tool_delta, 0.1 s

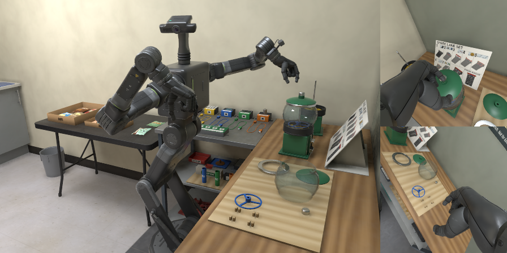R -28 315 987, 0 100 0, 100 0 2, 36, tips 15 12 125, 15 81 126, 6 44 74, -10 41 66, -21 39 60. L 507 309 1535, 17 90 -41, -93 0 -38, 23, tips 15 -21 124, 15 -74 125, 7 -43 74, -10 -40 66, -21 -39 60. Base. Camera 718, -1 33 94, 100 2 0

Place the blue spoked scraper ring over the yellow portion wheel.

R500500500500500500499t501499500m500500500r500500500l500500500 L522545533495500510501t500500500i500500500m500500500r500500500l500500500 B500500500
